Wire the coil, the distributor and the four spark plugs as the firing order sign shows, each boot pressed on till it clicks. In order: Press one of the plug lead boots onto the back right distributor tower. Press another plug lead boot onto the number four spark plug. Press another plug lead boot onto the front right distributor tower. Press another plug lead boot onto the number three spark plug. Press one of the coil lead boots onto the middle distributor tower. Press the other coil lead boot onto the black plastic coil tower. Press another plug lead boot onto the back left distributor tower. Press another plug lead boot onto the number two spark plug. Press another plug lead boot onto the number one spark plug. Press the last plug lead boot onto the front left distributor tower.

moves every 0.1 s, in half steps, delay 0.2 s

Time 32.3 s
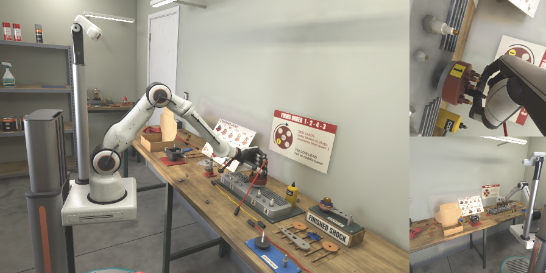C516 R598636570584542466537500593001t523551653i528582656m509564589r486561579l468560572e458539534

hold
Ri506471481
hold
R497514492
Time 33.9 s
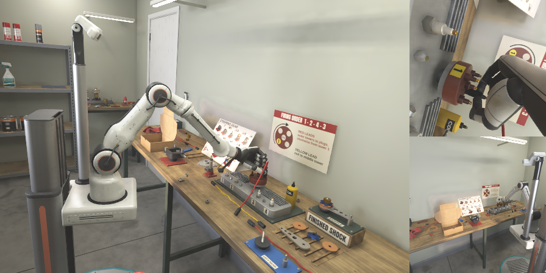C516 R598636570584543466537502593004t523548654i525584657m509564589r486561579l468560572e457539534

Rt500489502i499511499m500499508r500500505
Rt501492501i499510500m500499508r500499506l501497507
Rt501497501i499504501m500500509r500495507l502496506
Rm500499508r500496506l501498507
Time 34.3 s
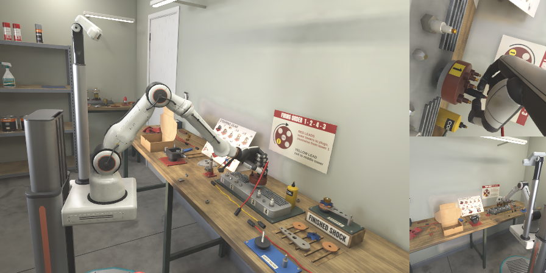C516 R598636570584543466537501593018t523539655i525594656m509563596r486561584l468558575e457539534

Rm500499507r500498506l501499505
Rr500501505l500501504
Rr500500503l501500503
Rm500500501r500500502
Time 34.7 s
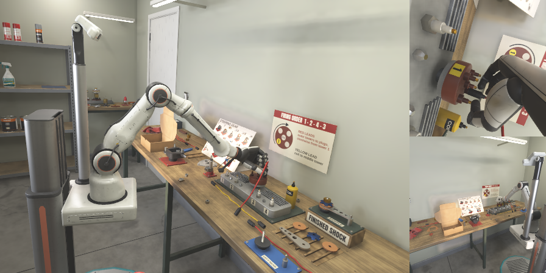C516 R598636570584543466537501593017t524540655i524594657m509562604r486557592l469555583e457539534

hold
R492496501
R484492502
R472486503500500498500
R464478498502498496500
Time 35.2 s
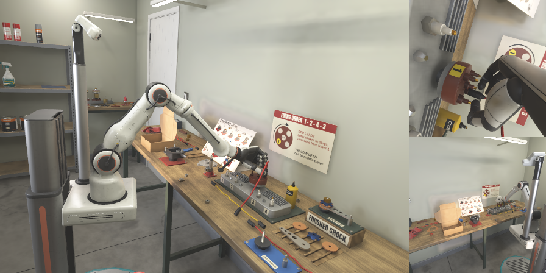C516 R597635570584543466537501593017t524540655i524594657m509562605r486557594l470555585e456538534

R458466484501494494500
R458454466501492494500
R460452448501490494500
R459462436501488494500
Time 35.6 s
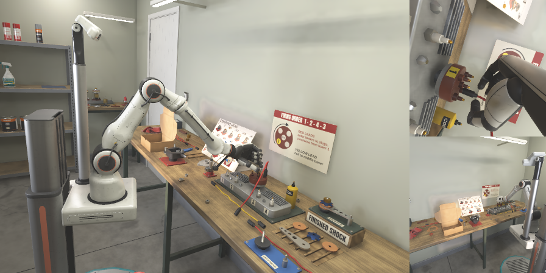C516 R588628568587539470533499594017t524540655i524594657m509562605r486557594l470555585e448532530

R456476424502488498500
R453488421500490502500
R453496419500490504500
R451498417501490506500
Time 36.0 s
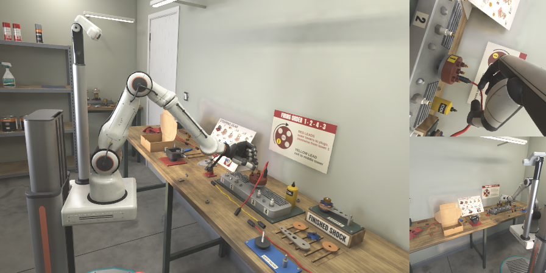C516 R579622554590537478524498597017t524540655i524594657m509562605r486557594l470555585e437527522

R451500417501492508500
R451500415499492510500
R453502417499492512500
R455504420498492514500
